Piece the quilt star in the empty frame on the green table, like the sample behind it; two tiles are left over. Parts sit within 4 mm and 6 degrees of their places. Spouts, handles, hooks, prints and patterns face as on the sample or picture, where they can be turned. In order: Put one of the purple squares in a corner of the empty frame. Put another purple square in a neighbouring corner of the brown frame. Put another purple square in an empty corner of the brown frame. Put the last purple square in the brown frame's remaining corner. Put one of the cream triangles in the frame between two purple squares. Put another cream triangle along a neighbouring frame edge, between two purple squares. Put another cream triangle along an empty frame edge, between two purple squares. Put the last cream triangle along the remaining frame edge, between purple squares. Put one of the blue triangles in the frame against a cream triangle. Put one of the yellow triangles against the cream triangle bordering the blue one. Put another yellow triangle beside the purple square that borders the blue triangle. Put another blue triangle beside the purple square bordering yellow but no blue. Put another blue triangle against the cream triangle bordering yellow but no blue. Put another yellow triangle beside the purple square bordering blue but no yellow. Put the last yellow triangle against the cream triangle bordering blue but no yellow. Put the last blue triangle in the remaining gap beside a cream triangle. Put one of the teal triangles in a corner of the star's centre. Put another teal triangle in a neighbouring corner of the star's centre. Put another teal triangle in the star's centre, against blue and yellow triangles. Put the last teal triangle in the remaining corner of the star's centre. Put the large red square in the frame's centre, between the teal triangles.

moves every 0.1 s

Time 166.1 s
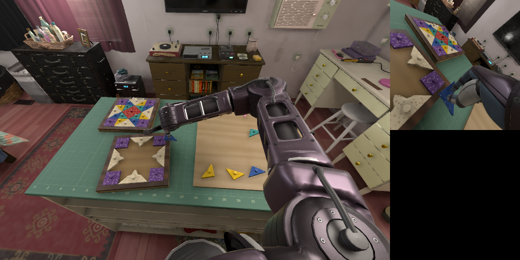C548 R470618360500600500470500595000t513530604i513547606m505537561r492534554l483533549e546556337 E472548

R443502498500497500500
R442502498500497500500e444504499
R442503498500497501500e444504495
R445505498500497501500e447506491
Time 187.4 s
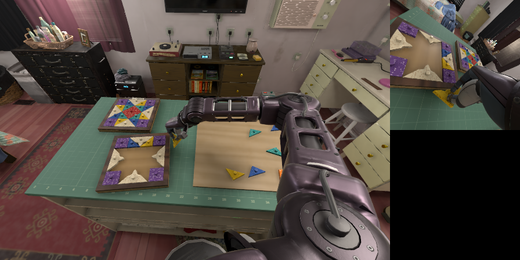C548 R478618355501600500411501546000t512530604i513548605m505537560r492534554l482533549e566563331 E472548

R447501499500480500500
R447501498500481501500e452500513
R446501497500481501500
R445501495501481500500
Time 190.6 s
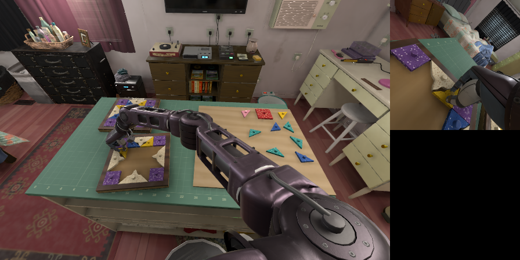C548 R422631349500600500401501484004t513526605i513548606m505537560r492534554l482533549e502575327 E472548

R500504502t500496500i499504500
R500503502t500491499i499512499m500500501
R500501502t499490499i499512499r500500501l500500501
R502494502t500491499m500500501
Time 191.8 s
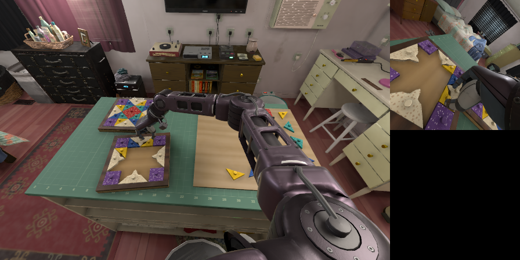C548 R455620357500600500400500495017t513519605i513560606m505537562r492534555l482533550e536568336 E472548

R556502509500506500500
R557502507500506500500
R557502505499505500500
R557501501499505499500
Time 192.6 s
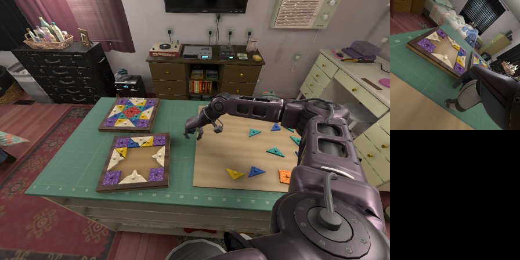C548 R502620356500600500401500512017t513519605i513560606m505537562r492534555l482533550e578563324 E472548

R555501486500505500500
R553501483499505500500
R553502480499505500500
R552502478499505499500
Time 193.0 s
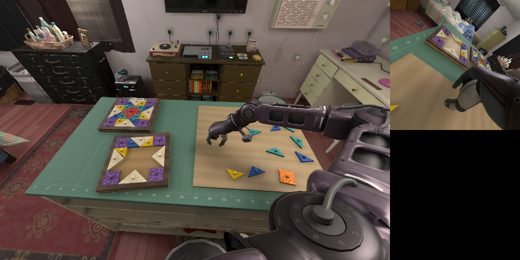C548 R522620349500600500402500518017t513519605i513560606m505537562r492534555l482533550e595557309 E472548

R551502476499505499500
R551502475499506500500
R550504474500506500500e524477453
R549506473500505500500
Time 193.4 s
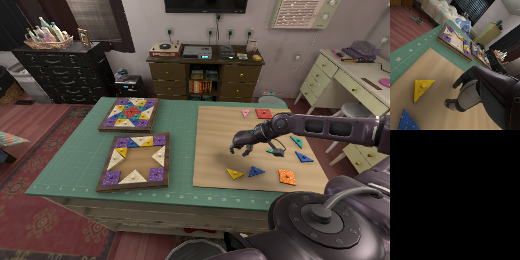C548 R545621337500600501404500527017t513519605i513560606m505537562r492534555l482533550e605547292 E472548

R546510473499505500500
R538514478499504500500
R529517484499503500500
R517515492
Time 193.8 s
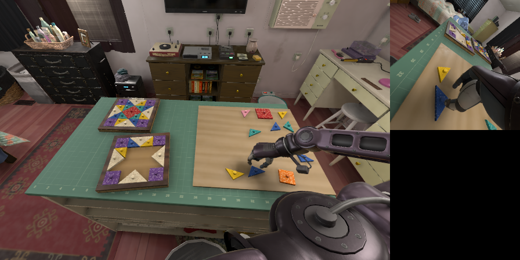C548 R560626328500600500405500532017t513519605i513560606m505537562r492534555l482533550e609543280 E472548

R508512498
R502507501
R500505501
hold
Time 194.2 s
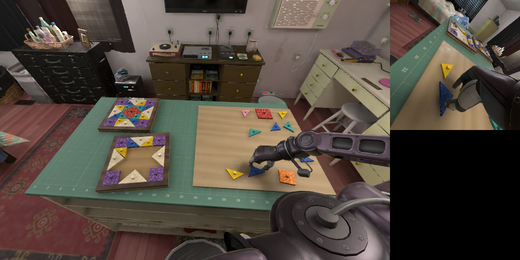C548 R561628327500600500405500532017t513519605i513560606m505537562r492534555l482533550e609544279 E472548

hold
hold
R500506501t500506500i500494500
R500512501
R500512502i500494500
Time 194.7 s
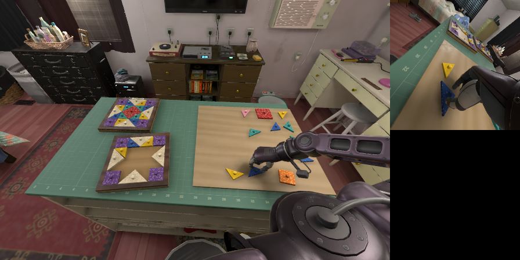C548 R561630327500600500405500532013t513522605i513557606m505537562r492534555l482533550e609545281 E472548

R500508502t500505500i501494500
R500505501t500505500i501494500
Rt500505500i501494500
Rt499505500i500494500
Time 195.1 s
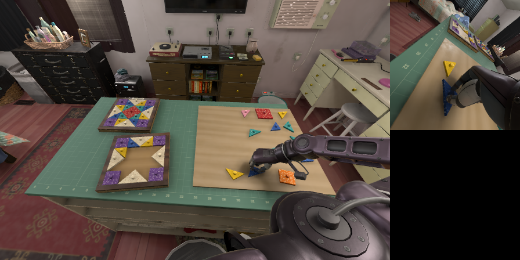C548 R560632327500600500405500532003t513528605i514550606m505537562r492534555l482533550e609545282 E472548

R501501501t500503499i500497499
Rm500500499r500500499
Rl501500499
R500500502
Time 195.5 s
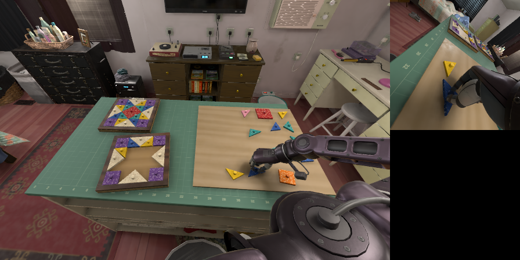C548 R561632327500600500405500532002t513529605i513549606m505537561r492534554l482533550e609545281 E472548

R500498502
R500491501
R499484502
R491476506501495501500
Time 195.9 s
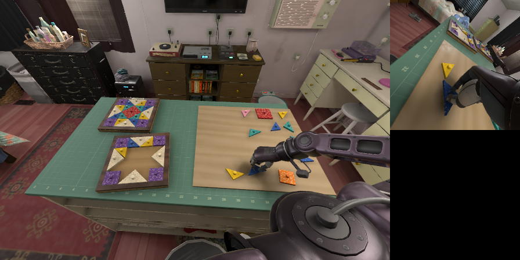C548 R560630327500600500405500532001t513529605i513549606m505537561r492534554l482533549e609544280 E472548

R480473512501490502500
R468478519501485504500
R459486524502482505500
R453493527503481504500
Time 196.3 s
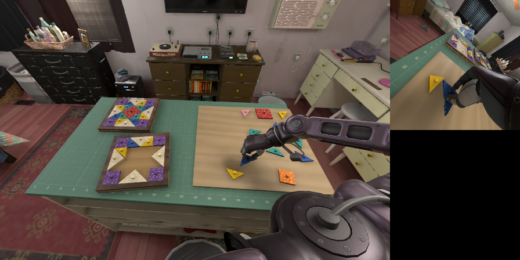C548 R551620333496600501401496516001t513529605i513549606m505537561r492534554l482533549e607546287 E472548

R451497527503482504500
R449499525502483504500
R448500523502485503500
R447501521502487502500
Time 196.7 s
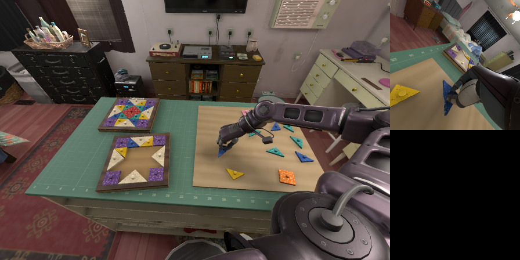C548 R527618344490599503401490488001t513529605i513549606m505537561r492534554l482533549e597554306 E472548

R447501520502489501500
R446501517502491500500
R445501514501492499500e459507535
R444501511500495498500
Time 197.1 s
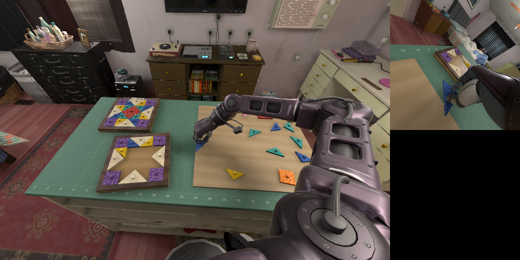C548 R504618350489599503404491473001t513529605i513549606m505537561r492534554l482533549e582560322 E472548

R444501509500497498500
R444502506500499497500
R443502504499500497500
R443504502499501496500e449499519
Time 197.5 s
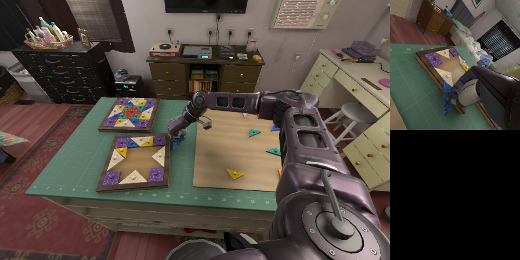C548 R480618352494600502404495471001t513529605i513549606m505537561r492534554l482533549e562562332 E472548

R445506500499502496500e449497515
R454509499499502496500
R464512499499502497500
R478513500
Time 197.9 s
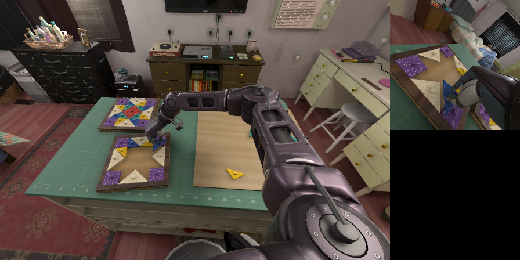C548 R461621352500600500404500473001t513529605i513549606m505537561r492534554l482533549e542562337 E472548

R490511501500501500500
R497507502
R500504502
R500503502
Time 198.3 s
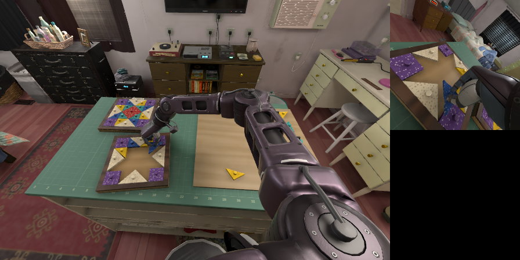C548 R458624351500600500403500474001t513529605i513549606m505537561r492534554l482533549e539564337 E472548

hold
hold
hold
R500504501500498500500
R500507500500497500500
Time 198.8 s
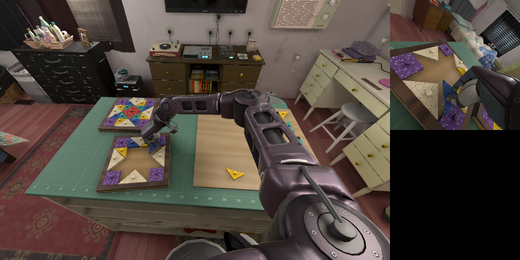C548 R458625351500600500404500473001t513529605i513549606m505537561r492534554l482533549e539565337 E472548

R500509500500496500500
R501510501500497500500
R501509502
R501509503
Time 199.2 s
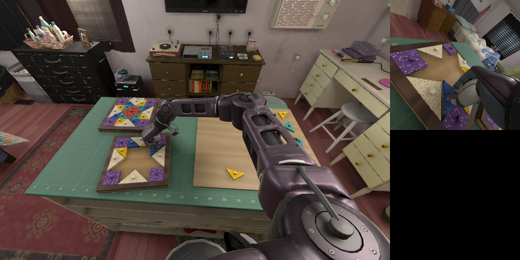C548 R458628351500600501405500469001t513529605i513549606m505537561r492534554l482533549e538567336 E472548

R503507504
R504505504
R504505504
R502506503
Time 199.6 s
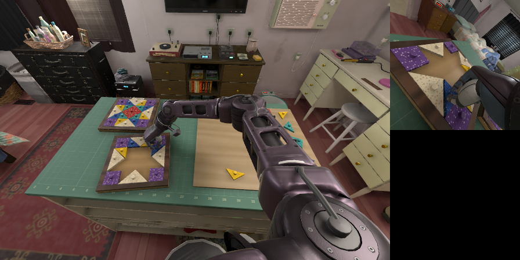C548 R459630352500600500405500469001t513529605i513549606m505537561r492534554l482533549e538568336 E472548

hold
hold
Rm500500499
R501502501t500501500i500499500m500500499
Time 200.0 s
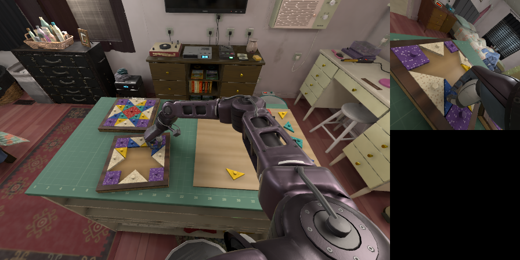C548 R459630352500600501405500469002t513529605i513549606m505537561r492534554l482533549e538569336 E472548

Rt500499500i500501500m500500501
Rt500497500i500503500m500500501
R500501502t500494500i499506500
R500499502t500490500i499511500r500500501l500500501
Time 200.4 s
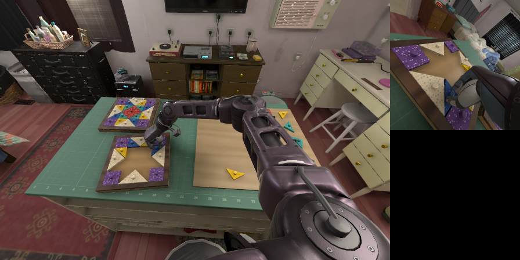C548 R459631352500600501405500469006t513526605i513552605m505537561r492534554l482533549e538569336 E472548

R502492502t500493500i500511500
R506485501500502500500i500505500m500499501
R519480500500507500500e527481501
R534480499499512500500e542477498
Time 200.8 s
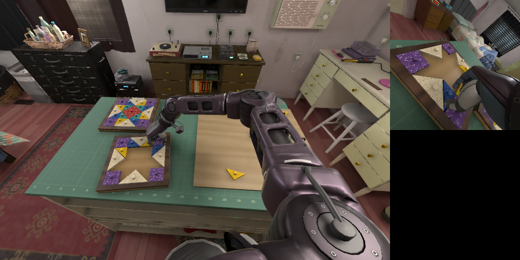C548 R465624352500600501403500476017t513519605i513561606m505536562r492534555l482533550e543564336 E472548

R547485499499516500500i500499500
R554492498499519500500
R556497498500519500500
R557500498500519500500
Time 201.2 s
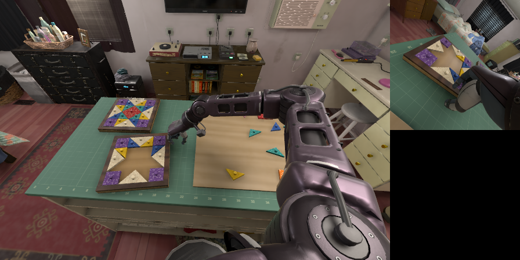C548 R486620351500600501400500502017t513519605i513560606m505536562r492534555l482533550e566558331 E472548

R556501498499519500500
R556501498499519500500
R557501498499519500500
R557502498500519500500
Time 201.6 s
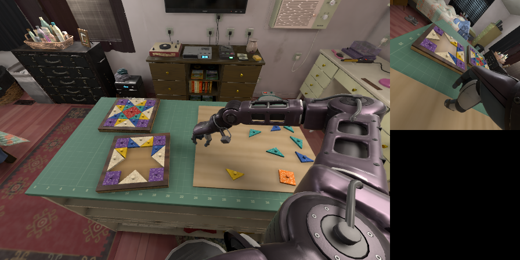C548 R510620349500600500405499530017t513519605i513560606m505536562r492534555l482533550e586556318 E472548

R557502498500519499500
R557501498499519499500
R557501498499519500500
R557502499500519500500e526493455
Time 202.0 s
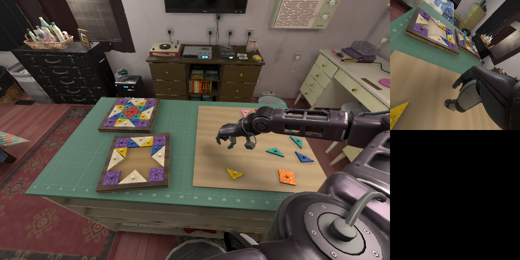C548 R530620348500600500414500552017t513519605i513560606m505536562r492534555l482533550e601553301 E472548

R557502499500519500500
R557501498499519500500e520495456
R557501498499519500500e517495457
R557502498500519499500e512495459
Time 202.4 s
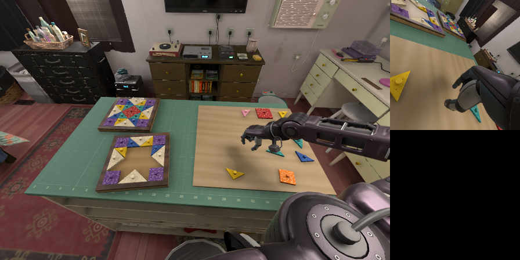C548 R554619347499600500432500573017t513519605i513560606m505536562r492534555l482533550e608550284 E472548

R556502498500519499500e509494463
R557502498499519500500e507495465
R557501498500519500500
R557501498500520500500
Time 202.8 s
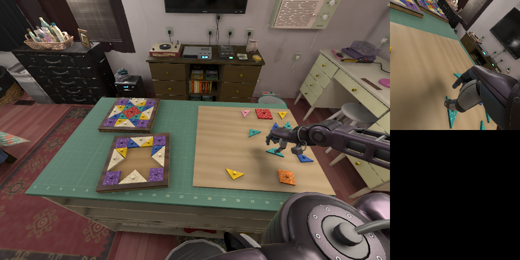C548 R581620345499600500458500591017t513519605i513560606m505536562r492534555l482533550e611548271 E472548

R557502498500519499500
R557503498500519499500e501499481
R556506498499519500500e501504483
R553509498500518500500
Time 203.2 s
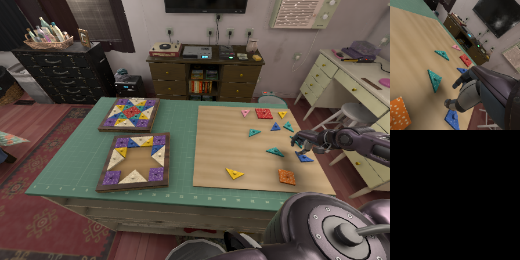C548 R604621344499600500484500599017t513519605i513560606m505536562r492534555l482533550e612548264 E472548

R544514499500515500500
R532517499500511499500
R518515501500506499500
R508512501
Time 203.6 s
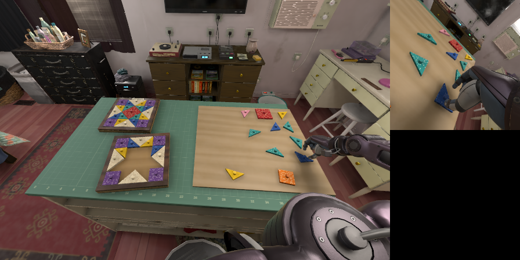C548 R615627343500600500497500600017t513519605i513560606m505536562r492534555l482533550e612550264 E472548

R502508501
R500505502
hold
hold
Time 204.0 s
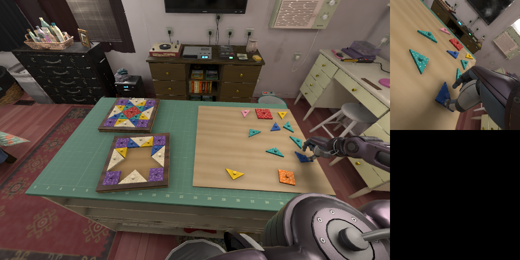C548 R616629343500600500498500600017t513519605i513560606m505536562r492534555l482533550e612551265 E472548

R500501501
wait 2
R500507501t500506500i500494500
R500512500
R500512501t500505500i500494500
